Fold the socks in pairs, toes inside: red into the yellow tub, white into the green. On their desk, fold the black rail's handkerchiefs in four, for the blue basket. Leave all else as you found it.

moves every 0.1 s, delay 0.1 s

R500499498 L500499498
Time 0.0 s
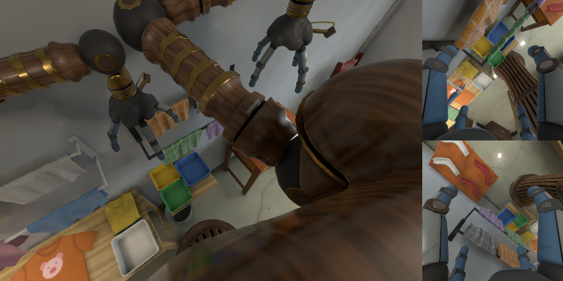C557 R559594386500600500416500445196t500390679i609500679m500609679r391500679e463541351 L445618336500600500584500555195t500610679i610500679m500390679r390500679e356551281 E467557

E490495
E466483
E432467
E400451
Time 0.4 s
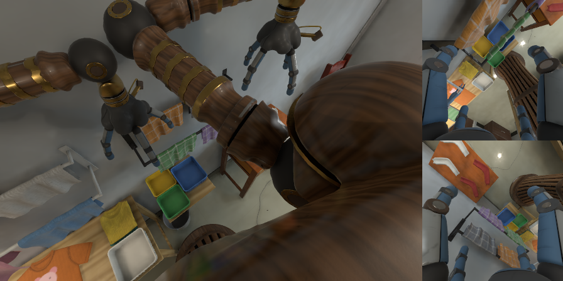C555 R547594390500600500421500439196t500390679i609500679m500609679r391500679e454541348 L437618330500600500579500561195t500610679i610500679m500390679r390500679e353552269 E462555

E379441
E374439
E386445
E414458
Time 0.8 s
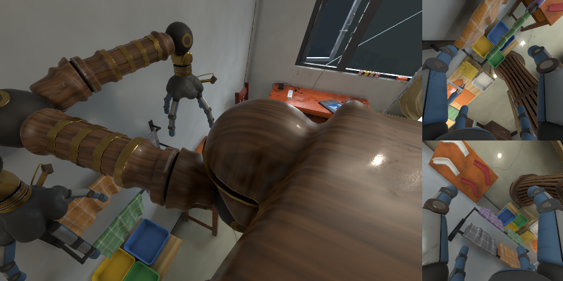C541 R466599391500600500460500408196t500390679i609500679m500609679r391500679e405546309 L398623285500600500540500592195t500610679i610500679m500390679r390500679e354556191 E433541

hold
hold
hold
hold
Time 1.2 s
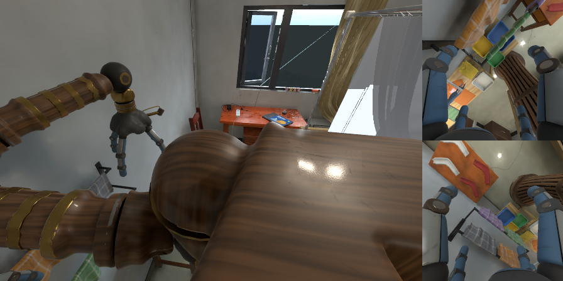C534 R430601378500600500482500402196t500390679i609500679m500609679r391500679e390548285 L388625260500600500518500598195t500610679i610500679m500390679r390500679e367559158 E420535

hold
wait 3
B500497500
B499493500
B498489500
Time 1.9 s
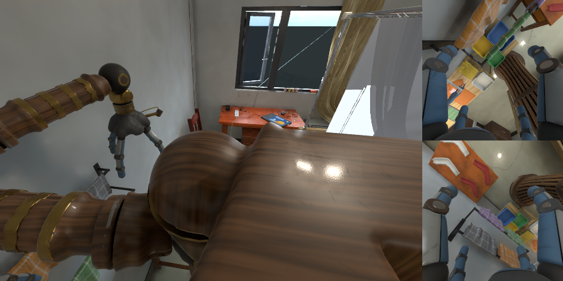C534 R429601378500600500482500402196t500390679i609500679m500609679r391500679e390548284 L388625260500600500518500598195t500610679i610500679m500390679r390500679e367559158 E420534

B498486500
B498482500
B497477500
B497473500
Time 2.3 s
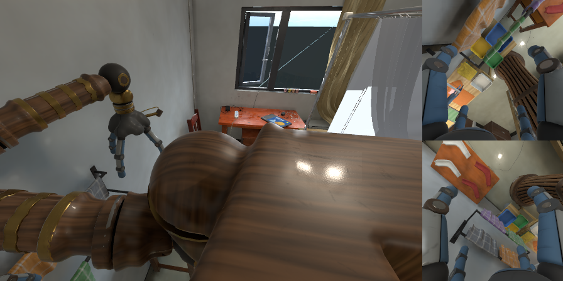C534 R430601378500600500482500402196t500390679i609500679m500609679r391500679e390548285 L388625260500600500518500598195t500610679i610500679m500390679r390500679e367559158 E420534

B496470501
B496467501
B495463500
B495460500
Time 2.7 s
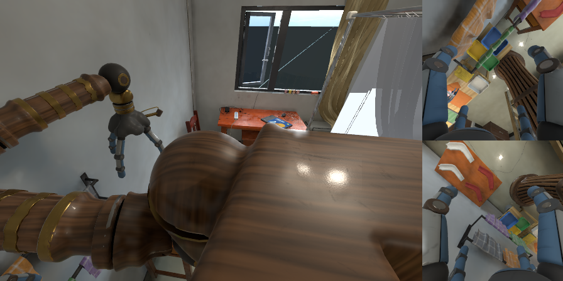C534 R430601378500600500482500402196t500390679i609500679m500609679r391500679e390548284 L388625260500600500518500598195t500610679i610500679m500390679r390500679e367559158 E420534

B495457500
B494454500
B494451501
B494449501
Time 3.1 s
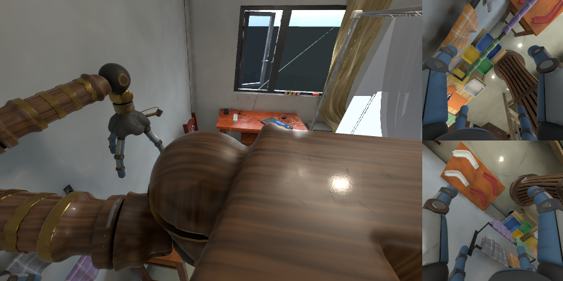C534 R430601378500600500482500402196t500390679i609500679m500609679r391500679e390548285 L388625260500600500518500598195t500610679i610500679m500390679r390500679e367559158 E420534

B493446500
B493444500
B493442501
B493441501
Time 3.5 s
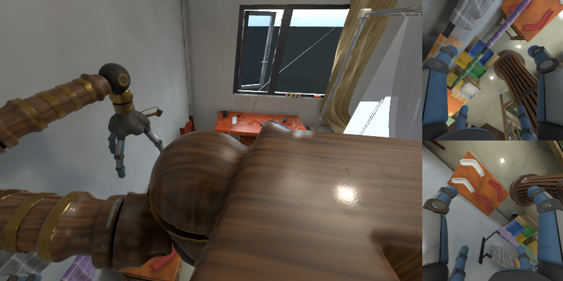C534 R430601378500600500482500402196t500390679i609500679m500609679r391500679e390548284 L388625260500600500518500598195t500610679i610500679m500390679r390500679e367559158 E420534

L501500500 B492439500
B492438500
B492437501
B492436501
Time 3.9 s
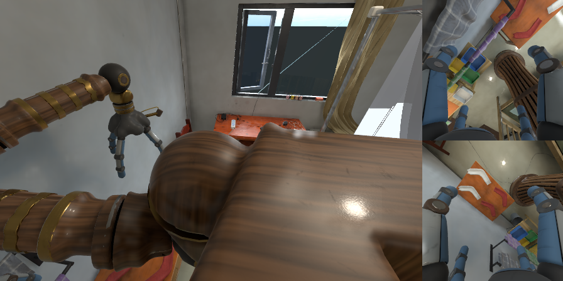C534 R429601378500600500482500402196t500390679i609500679m500609679r391500679e390548284 L388625260500600500518500598195t500610679i610500679m500390679r390500679e367559158 E420534

B492435500
B492435500
B492436501
B492436501
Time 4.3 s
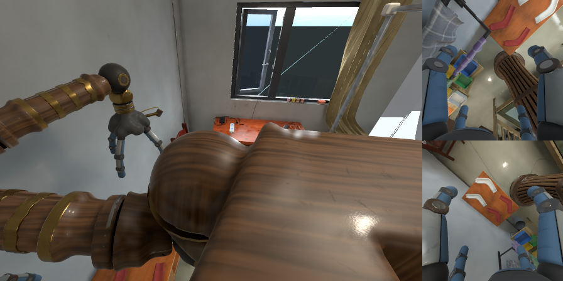C534 R429601378500600500482500402196t500390679i609500679m500609679r391500679e389548284 L388625260500600500518500598195t500610679i610500679m500390679r390500679e367559158 E420534

B492436500
B492437500
B492439501
B492440501
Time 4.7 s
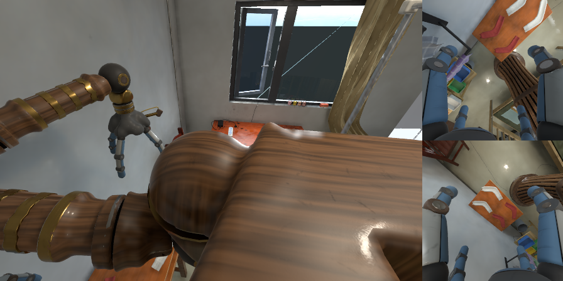C534 R429601378500600500482500402196t500390679i609500679m500609679r391500679e389548284 L388625259500600500518500598195t500610679i610500679m500390679r390500679e367559158 E420534

B492441500
B493443500
B493445501
B494447501
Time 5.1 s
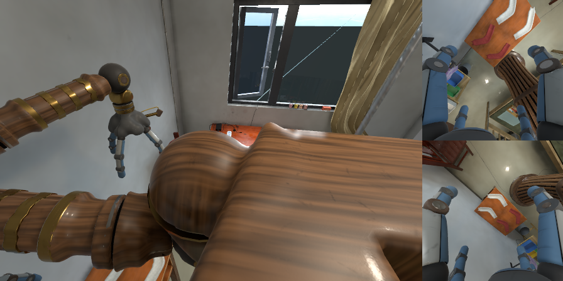C534 R429601378500600500482500402196t500390679i609500679m500609679r391500679e389548284 L388625259500600500518500598195t500610679i610500679m500390679r390500679e367559158 E420534

B494449500
B494452500
B494455500
B495459500
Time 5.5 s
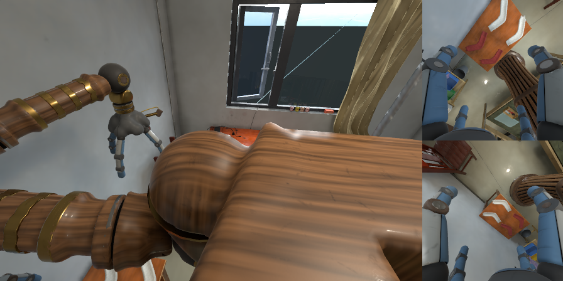C534 R429601378500600500482500402196t500390679i609500679m500609679r391500679e389548283 L388625259500600500518500598195t500610679i610500679m500390679r390500679e367559157 E420534

B495462500
B495465501
B496468501
B497471500
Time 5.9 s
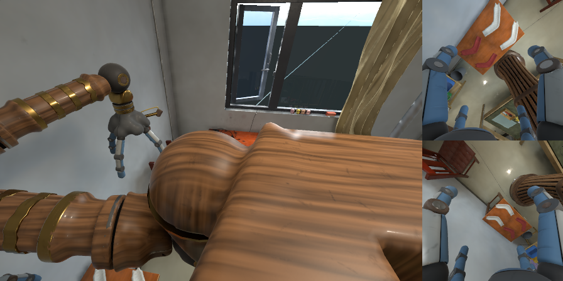C534 R429601377500600500482500402196t500390679i609500679m500609679r391500679e389548283 L388625259500600500518500598195t500610679i610500679m500390679r390500679e367559157 E420534

B497475500
B497479500
B497483500
B497485500
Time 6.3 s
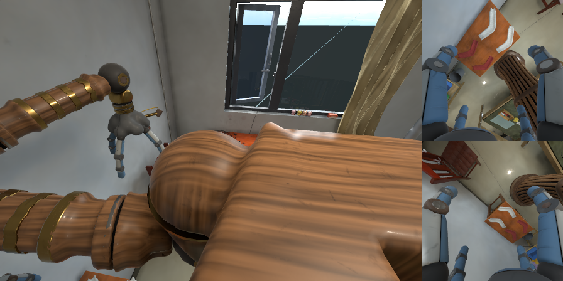C534 R429601377500600500482500402196t500390679i609500679m500609679r391500679e388548282 L387625259500600500518500598195t500610679i610500679m500390679r390500679e366559156 E420534

B496489501
hold
hold
hold
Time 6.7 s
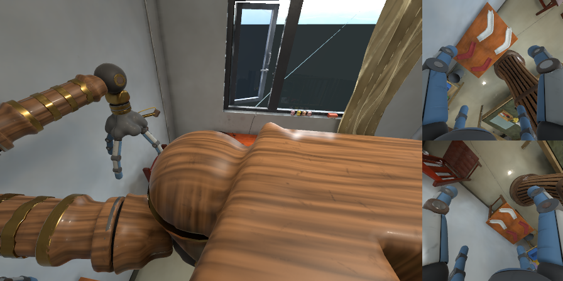C535 R427601376500600500482500402196t500390679i609500679m500609679r391500679e387549279 L386625257500600500518500598195t500610679i610500679m500390679r390500679e365559153 E420534

hold
hold
hold
hold
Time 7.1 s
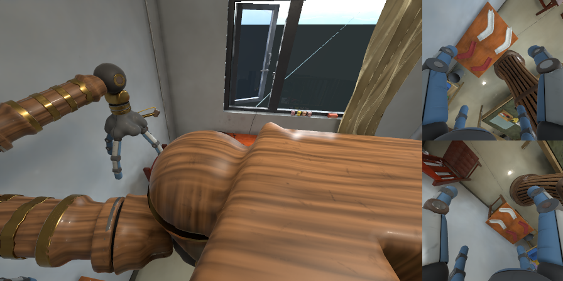C534 R427601376500600500482500402196t500390679i609500679m500609679r391500679e387549280 L386625257500600500518500598195t500610679i610500679m500390679r390500679e365560154 E420534

hold
hold
hold
hold
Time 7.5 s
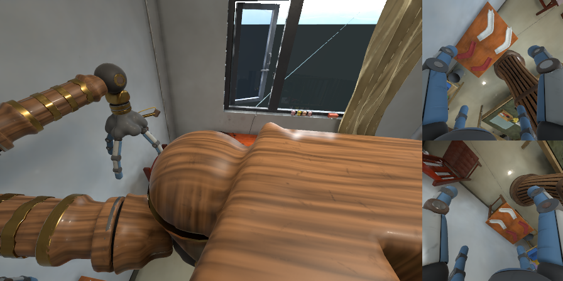C535 R427601376500600500482500402196t500390679i609500679m500609679r391500679e387549279 L386625258500600500518500598195t500610679i610500679m500390679r390500679e365559153 E420534

R500500498 E505501
E523506
E551513
E583521
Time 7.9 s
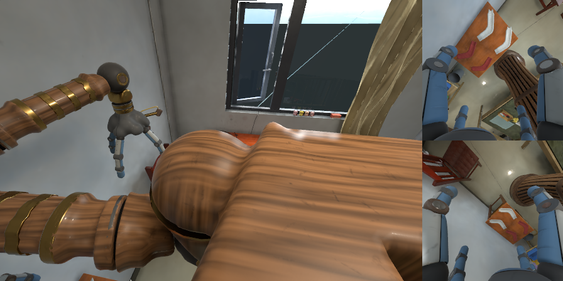C535 R431601378500600500480500402196t500390679i609500679m500609679r391500679e388549283 L386625261500600500520500598195t500610679i610500679m500390679r390500679e362559157 E421535

E613528
E636534
E651537
E656539
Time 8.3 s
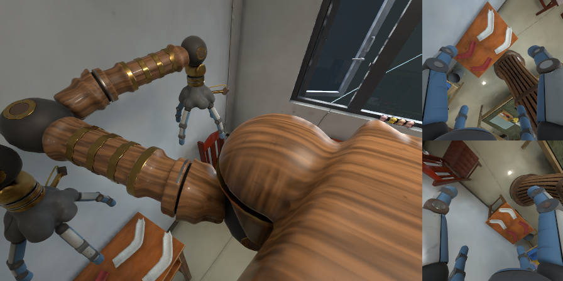C541 R499599393500600500441500420196t500390679i609500679m500609679r391500679e420547325 L410623306500600500559500580195t500610679i610500679m500390679r390500679e345557222 E446541

E650537
E635534
E611528
E580520
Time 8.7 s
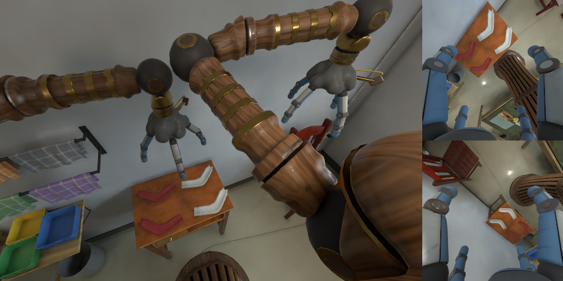C550 R599596361500600500404500473196t500390679i609500679m500609679r391500679e494544355 L474620346500600500596500527195t500610679i610500679m500390679r390500679e371554320 E484550

E546512
hold
hold
hold
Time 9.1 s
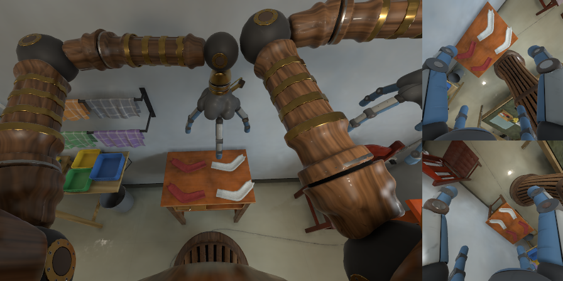C554 R630595330500600500400500500196t500390679i609500679m500609679r391500679e528542353 L506619350500600500600500500195t500610679i610500679m500390679r390500679e400553352 E499554

hold
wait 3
Li507500497r493500497
Li519500491r481500491
Li526500487r474500487
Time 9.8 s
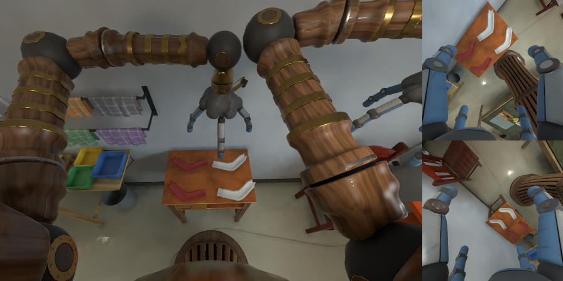C554 R630595329500600500400500501196t500390679i609500679m500609679r391500679e528542352 L507618350500600500600500499195t500610679i613500678m500390679r387500678e401553353 E500554

Li523500487r477500487
Li516500489r484500489
Li511500491r489500491
hold
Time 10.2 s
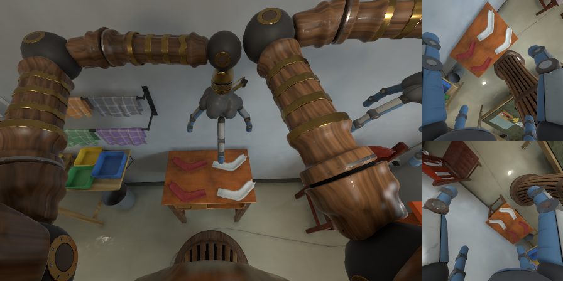C554 R630595329500600500400500501196t500390679i609500679m500609679r391500679e529542352 L507618350500600500600500499195t500610679i640500663m500390679r360500663e401553353 E500554

hold
L493511501500497500500t500497500i502500498m500504500r498500498
L487522503500494500500t500491500m500509500
L484528504500492500500t500488500m500512500
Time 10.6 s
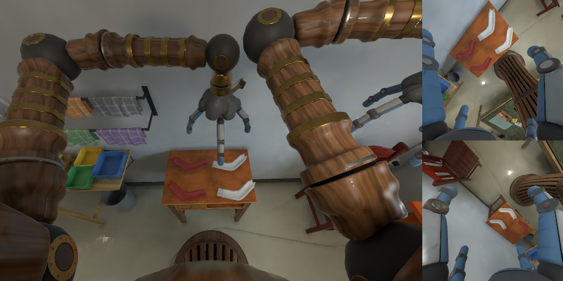C554 R630595329500600500400500501196t500390679i609500679m500609679r391500679e528542353 L505622350500600500600500503195t500608679i645500658m500393679r355500658e400554353 E500554

L483528504500492500500t500490500m500511500
L483530504500492500500t500493500m500511500
L483531504500491499500t500495500m500511500
L482532504500491499500t500495500m500511500
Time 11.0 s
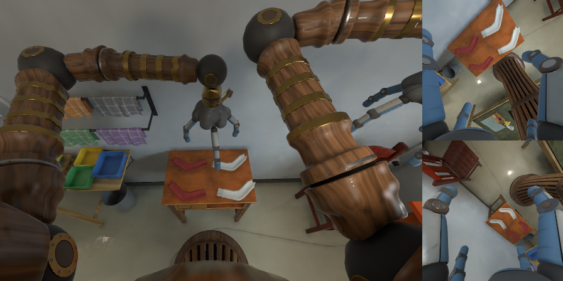C554 R630594329500600500400500501196t500390679i609500679m500609679r391500679e529542353 L499634352500600500599500515168t500595679i646500657m500407679r354500657e394560351 E500554

L481534505501490500500t500494500m500511500
L481535505501490500500t500493500m500511500
L480536505500490500500t500492500m500512500
L479537505500490500500t500492500m500512500e491522494
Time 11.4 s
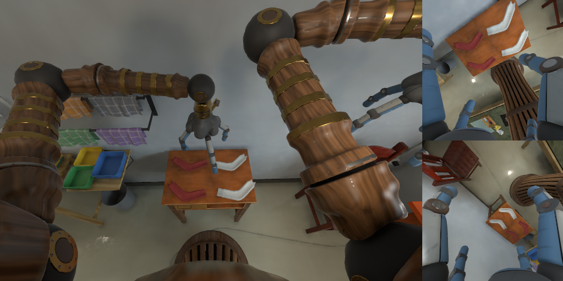C554 R631595329500600500400500501196t500390679i609500679m500609679r391500679e529542353 L491649354500600500595500530147t500587679i646500657m500421679r354500657e386568348 E500554

L479538505500489500500t500492500m500512500e491524493
L479538505500489500500t500492500m500512500e490523492
L478538505501489500500t500492500m500512500
L478539505501489500500t500492500m500512500
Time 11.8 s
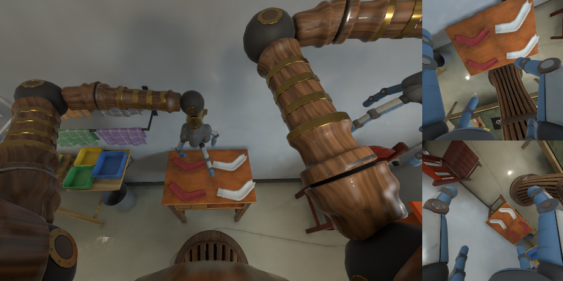C554 R631595329500600500400500501196t500390679i609500679m500609679r391500679e529542353 L482666356500600499589500546122t500577679i646500657m500435679r354500657e380578343 E500554

L479539505500489500500t500491500m500512500
L479539505500489500500t500489500m500512500
L479539505501489500500t500488500m500506500
L478539505501489500500t500488500m500506500
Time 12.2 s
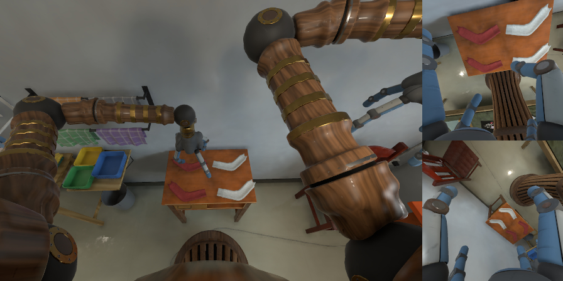C554 R631595329500600500400500501196t500390679i609500679m500609679r391500679e529542353 L473683359500600499580501560096t500565679i646500657m500449679r354500657e374587337 E500554

L479538505500489500500t500487500m500504500
L479537505500489500500t500487500
L480537505501490500500t500496499i499500501m500506499r501500501e495524487
L481536505501490500500t500491497i494500505m500515495r506500505
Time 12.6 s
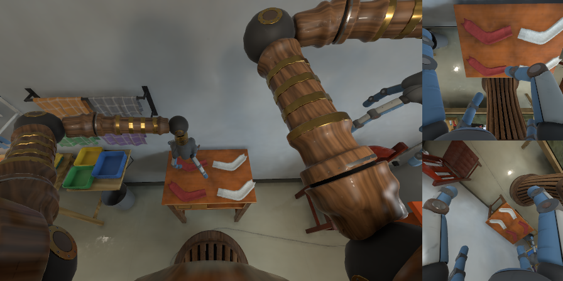C554 R631595329500600500400500501196t500390679i609500679m500609679r391500679e529542353 L465699361500600499569501573075t500549679i646500657m500454679r354500657e370596332 E500554

L481534504500490500500t500497499i500500501m500503499r500500501
L482532504500491500500t500498501i501500499m500496501r499500499
L483532504501491500500
L483531505501492500500
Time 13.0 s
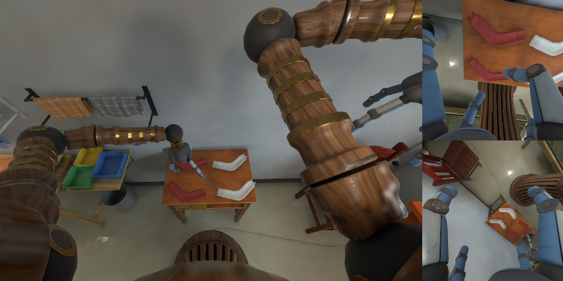C554 R631595329500600500400500501196t500390679i609500679m500609679r391500679e529542353 L457714363500600499557501582068t500546679i644500659m500458678r355500659e367605325 E500554

L484529504500492500500i501500499r499500499
L485527504500492500500
L487524503501493500500m500499500
L491515502501496500500
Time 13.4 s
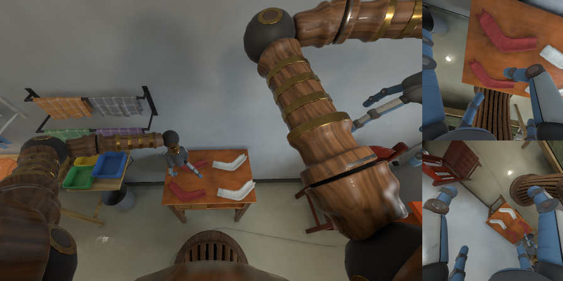C554 R631595329500600500400500501196t500390679i609500679m500609679r391500679e529542353 L451726364500600499547501588072t500546679i646500658m500455679r354500658e366612321 E500554

hold
hold
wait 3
L498502501
hold
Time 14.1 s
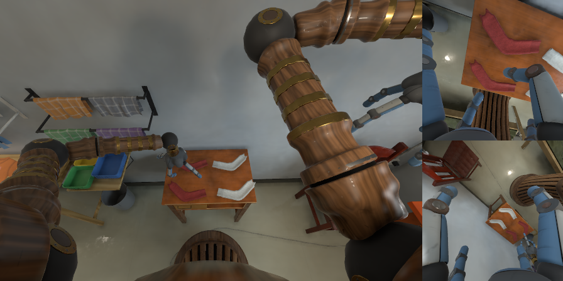C554 R631595329500600500400500501196t500390679i609500679m500609679r391500679e529542353 L449728365500600500545500589072t500546679i646500657m500454679r354500657e366614319 E500554

hold
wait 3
R500501501499500499500
R501502500499499499500
R501503500499498498500
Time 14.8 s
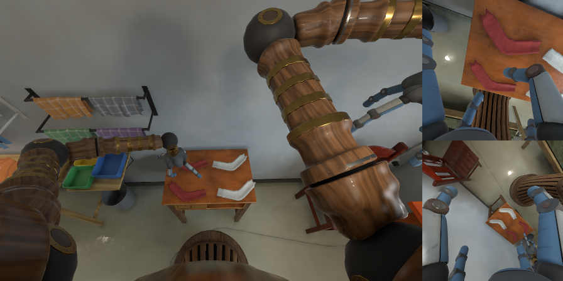C554 R631595329500600499400500501196t500390679i609500679m500609679r391500679e529543353 L449728365500600500545500589072t500546679i646500657m500454679r354500657e366614319 E500554

R502504500498499498500
R503504500497499497500
R504505499497498497500
R505506499497497497500
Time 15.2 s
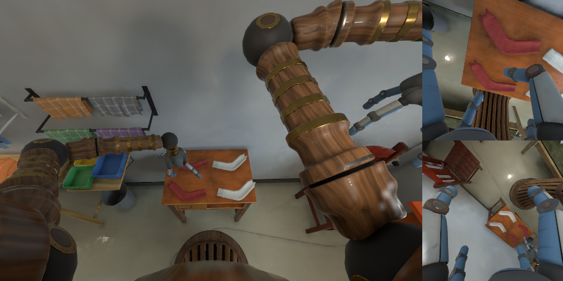C554 R633596329503600497400503498196t500390679i609500679m500609679r391500679e529545353 L449728365500600500545500589072t500546679i646500657m500454679r354500657e366614319 E500554

R506506499497497496500
R507506499496497495500
R507507499496496495500
R509507499495496495500
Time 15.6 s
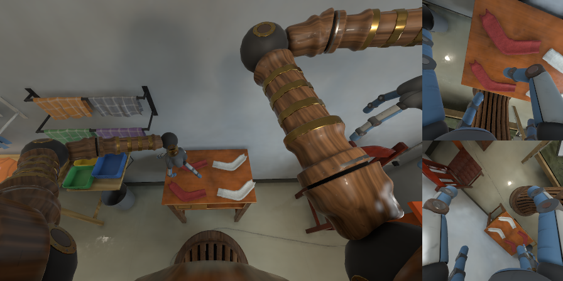C554 R636598328509599492401509494196t500390679i609500679m500609679r391500679e528550354 L449728365500600500545500589072t500546679i646500657m500454679r354500657e366614319 E500554

R510507498495496494500e506522504
R511508498494495494500e505521503
R511508498494495494500e504519502 L499502501
R511507498494495493500e504523502
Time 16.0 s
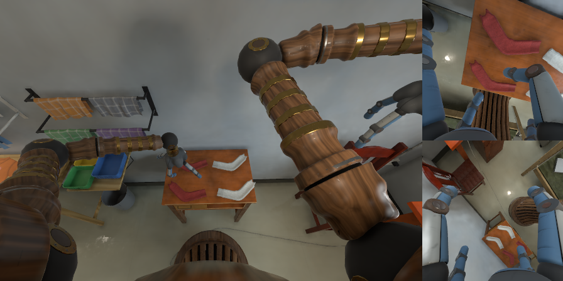C554 R642601327518597485402516486196t500390679i609500679m500609679r391500679e528558354 L449728365500600500545500589072t500546679i646500657m500454679r354500657e366614319 E500554

R512506498493494492500e503523501
R514508497492494493500e503522501
R514509498492494493500e505527501
R515507498492493492500
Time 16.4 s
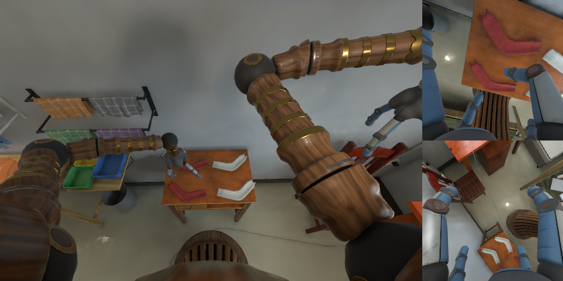C554 R648605325529593477406523476196t500390679i609500679m500609679r391500679e527568354 L449729365500600500545500589072t500546679i646500657m500454679r354500657e366614319 E500554

R516506498491492492500
R516504498491492492500
R516506498490492491500
R517505499489492491500
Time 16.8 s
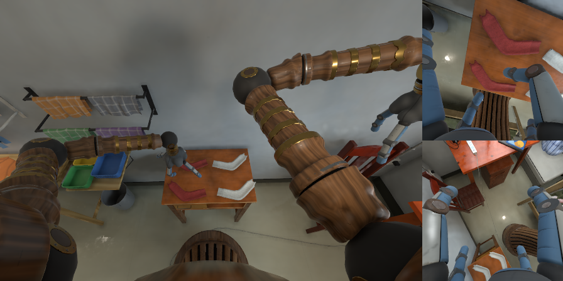C554 R656605323542585469412529462196t500390679i609500679m500609679r391500679e526577353 L449727365500600500545500589072t500546679i646500657m500454679r354500657e365613319 E500555

R517505499489492491500e506532494
R518504499489491491500e506535492
R518504500488491492500
R517504501488491492500
